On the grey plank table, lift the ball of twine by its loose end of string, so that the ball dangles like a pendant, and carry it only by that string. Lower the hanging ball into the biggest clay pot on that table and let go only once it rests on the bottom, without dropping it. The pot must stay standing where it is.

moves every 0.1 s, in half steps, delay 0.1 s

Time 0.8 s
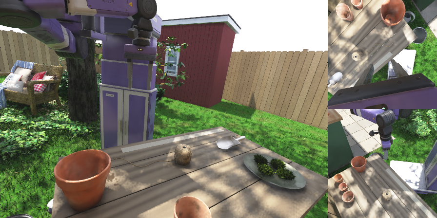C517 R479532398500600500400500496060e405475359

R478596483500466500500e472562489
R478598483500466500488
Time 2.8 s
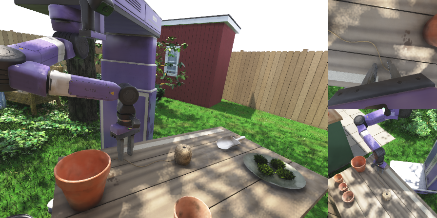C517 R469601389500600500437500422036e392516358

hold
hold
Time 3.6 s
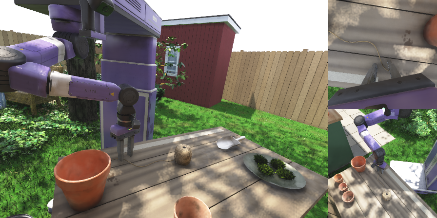C517 R469602389500600500437500422036e392516358

R500510502
R500510500
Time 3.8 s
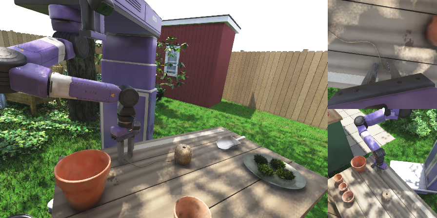C517 R470603389500600500437500422036e392517359

R500508500
R500508500e504498499
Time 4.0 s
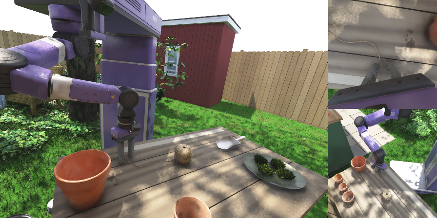C517 R470605389500600500437500422036e392518359

R500508500
R498498500
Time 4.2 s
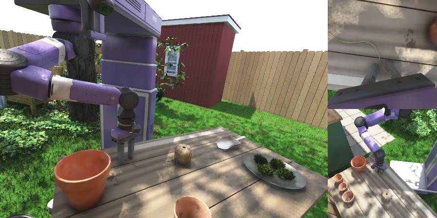C517 R470605389500600500437500422036e393518359

hold
hold
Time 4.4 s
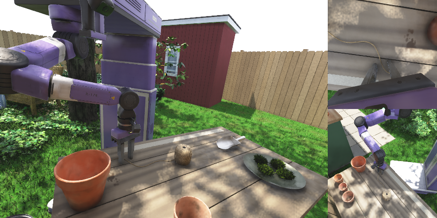C517 R470605389500600500437500422036e393517359

R500498502
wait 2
R500498500500500500464
hold
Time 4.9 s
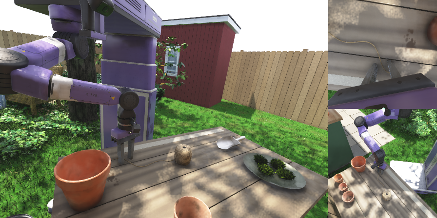C517 R470605389500600500437500422036e393518359

hold
hold
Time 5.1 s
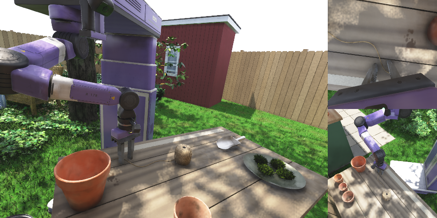C517 R470605389500600500437500422023e393518359

hold
hold
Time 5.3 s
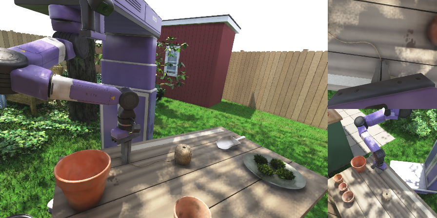C517 R470605389500600500437500422001e393518359

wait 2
R504478503499500496500
R513456504497500492500
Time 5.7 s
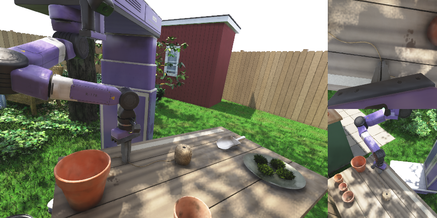C517 R470605389500600500437500422001e393517359

R527436507496500488500
R541422509496500486500
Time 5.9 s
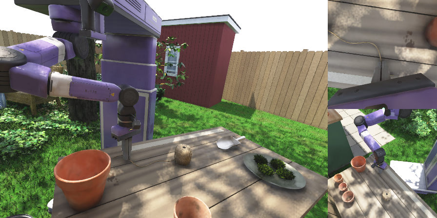C517 R471601389503600499437501422001e392516358

R558420511494500485500
R572426513494500485500e546468498
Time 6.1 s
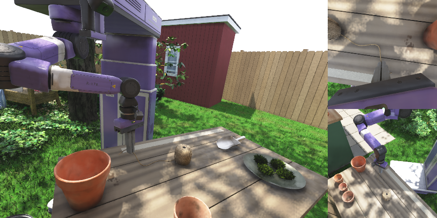C517 R476593390508600498437503422001e393513358

R585438517496500484500e559474502
R593448518496500484500e566484508
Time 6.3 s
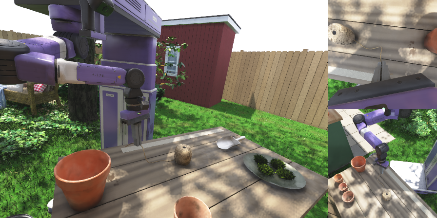C517 R484585392514599495437505422001e398510357

R597460518494500485500e568492511
R601466517494500483500e571490515
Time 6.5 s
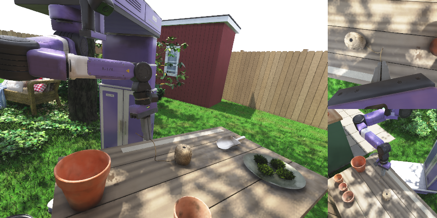C517 R494579394519598494438508422001e405508358

R601468519494500483500
R601466519494500485500
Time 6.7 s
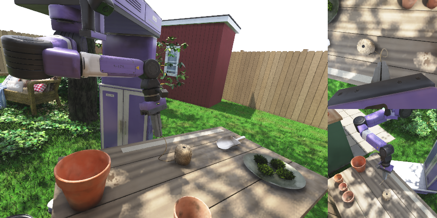C517 R505576395525596492438510422001e413507360

R601466519496500482500
R601464519496500482500e566490528
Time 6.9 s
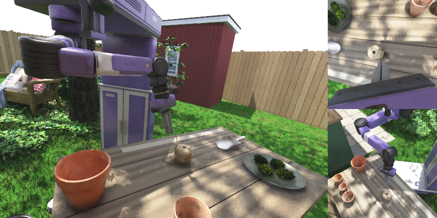C517 R517572398530595490439511422001e422506363

R595456516494500487500e566480530
R587440515497500490500
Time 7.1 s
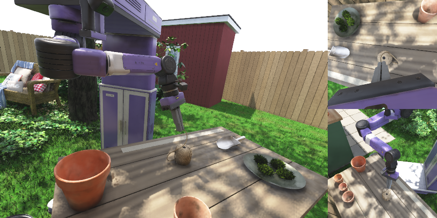C517 R528569400536593489439514422001e429505366

R566422514e552490530
R546408510499500496500e542504527
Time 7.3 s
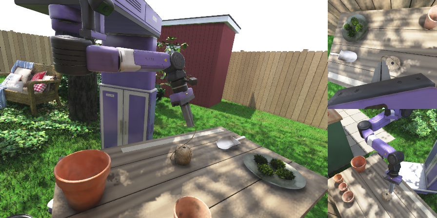C517 R538563401539591487440515422001e436502369

R523416505e527506519
R506426501e516506512
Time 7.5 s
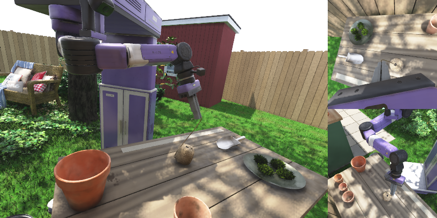C517 R544553402540591488440516422001e441503373

R498432502e515498510
R498432500e518498512
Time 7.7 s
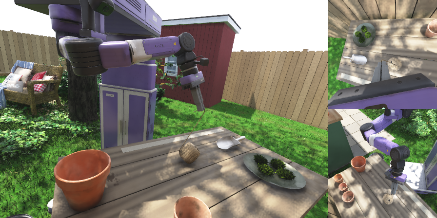C517 R545545403540591488440516422001e443503374

R498430500e518500514
R498432502e520496516
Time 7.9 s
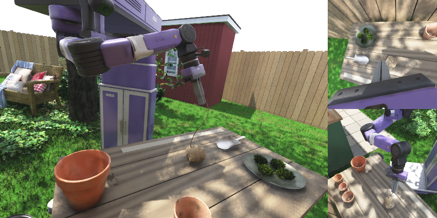C517 R545537402540591488440516422001e445503375

R498426500498500500500e527494521
R498424502e529498524
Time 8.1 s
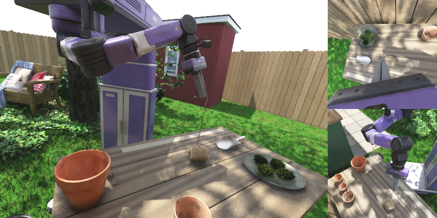C517 R545530402540591488440516422001e447502377

R498436502e527494523
R498454502e520496518
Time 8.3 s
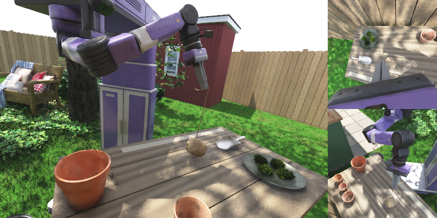C517 R545522402540591488440516421001e450502379

R498474500e511500511
hold
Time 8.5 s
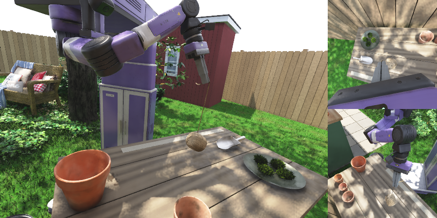C517 R544517403540591487440516421001e452502381

hold
hold
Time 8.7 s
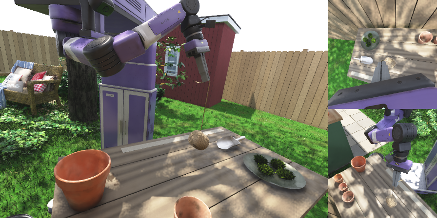C517 R544516402540591487440515421001e453502382

hold
R498496502
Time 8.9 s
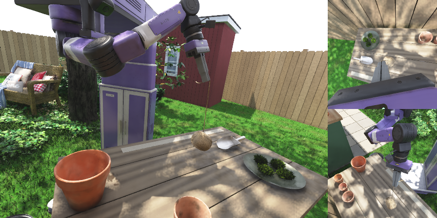C517 R544516402540591487440515421001e453502382

hold
hold
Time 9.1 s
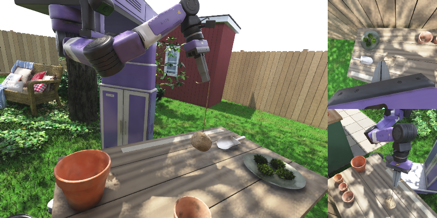C517 R545516402540591487440515421001e453502382

hold
hold
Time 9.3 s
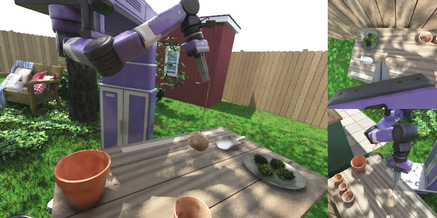C517 R545516402540591487440515421001e453502382

hold
hold
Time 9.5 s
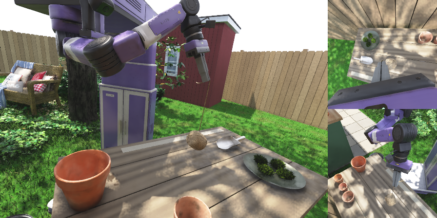C517 R545516402540591487440515421001e453502382

hold
hold
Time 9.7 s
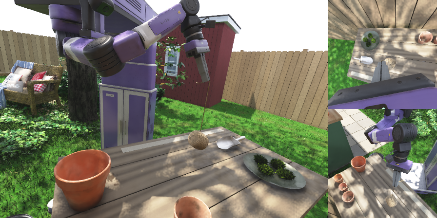C517 R545516402540591487440515421001e453502382

hold
hold
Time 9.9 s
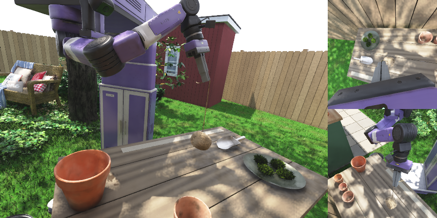C517 R545516402540591487440515421001e453502382

hold
hold
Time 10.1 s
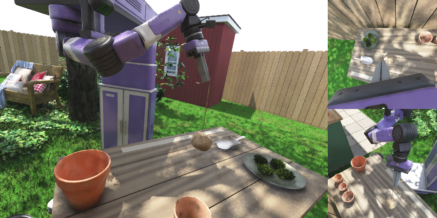C517 R545516402540591487440515421001e453502382

hold
hold
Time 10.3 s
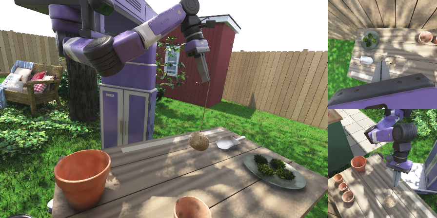C517 R545516402540591487440515421001e453502382

hold
hold
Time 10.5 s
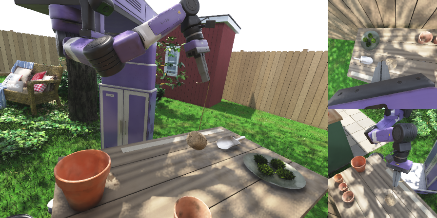C517 R545516402540591487440515421001e453502382

hold
hold
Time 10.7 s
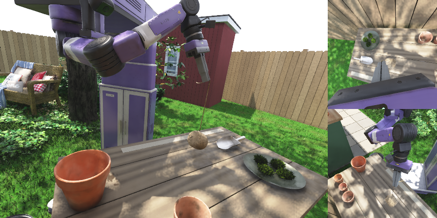C517 R545516402540591487440515421001e453502382

hold
hold
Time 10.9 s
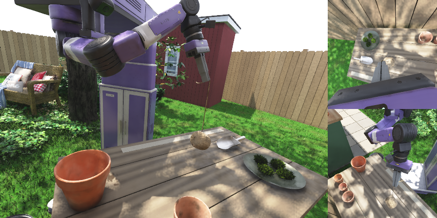C517 R545516402540591487440515421001e453502382

hold
hold
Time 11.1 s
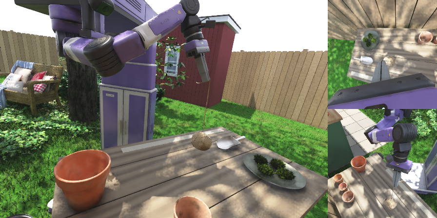C517 R545516402540591487440515421001e453502382

hold
hold
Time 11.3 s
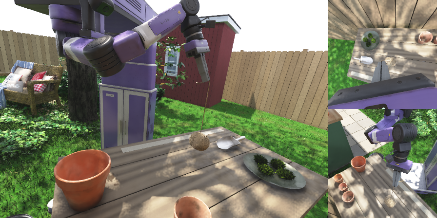C517 R545516402540591487440515421001e453502382

hold
hold
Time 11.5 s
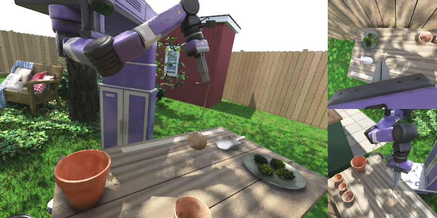C517 R545516402540591487440515421001e453502382

hold
hold
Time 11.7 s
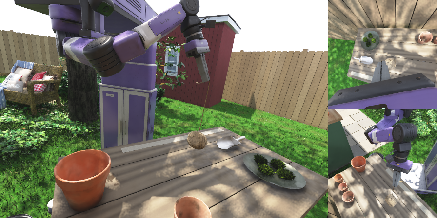C517 R545516402540591487440515421001e453502382

hold
hold
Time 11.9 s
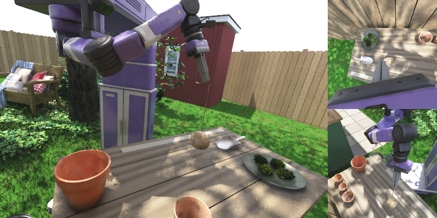C517 R545516402540591487440515421001e453502382

hold
hold
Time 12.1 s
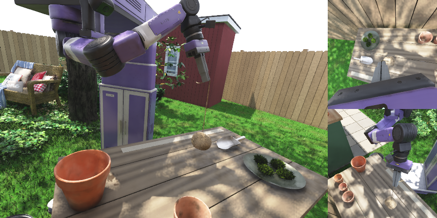C517 R545516402540591487440515421001e453502382

hold
hold
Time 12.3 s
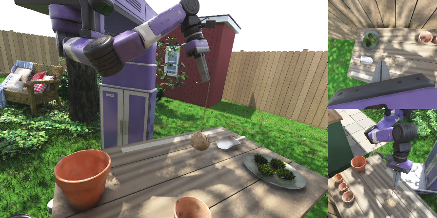C517 R545516402540591487440515421001e453502382

hold
hold
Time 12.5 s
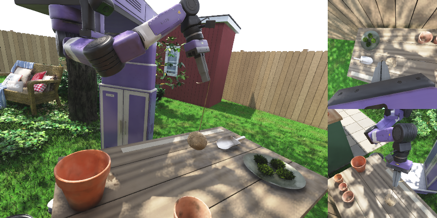C517 R545516402540591487440515421001e453502382

hold
hold
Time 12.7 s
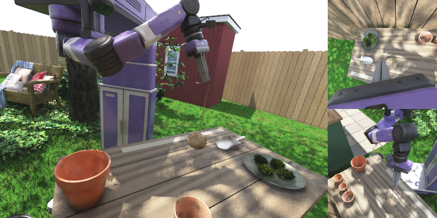C517 R545516402540591487440515421001e453502382

hold
hold
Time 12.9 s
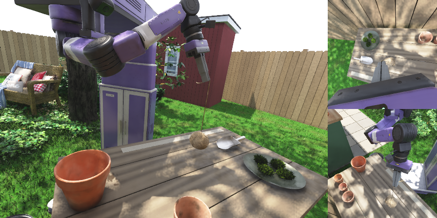C517 R545516402540591487440515421001e453502382

hold
hold
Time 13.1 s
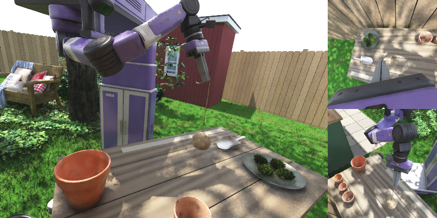C517 R545516402540591487440515421001e453502382

hold
hold
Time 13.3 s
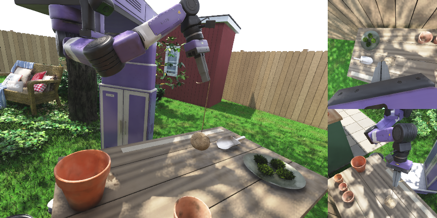C517 R545516402540591487440515421001e453502382

hold
hold
